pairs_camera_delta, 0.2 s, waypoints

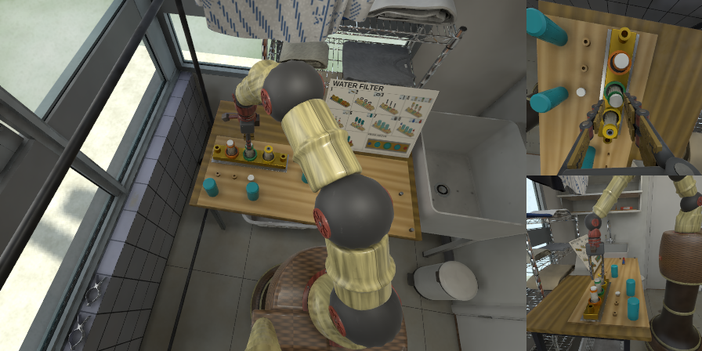R -61 -145 1082, -1 43 90, -4 -90 43, 38. Base. Camera 1069, 0 -44 -90

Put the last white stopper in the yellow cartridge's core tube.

position x=+0 y=+14 z=-18 rotation rx=-0.6 ry=+0.1 rz=-0.2 grip=+3 | base forward=+1 left=+1 turn_left=+0.0
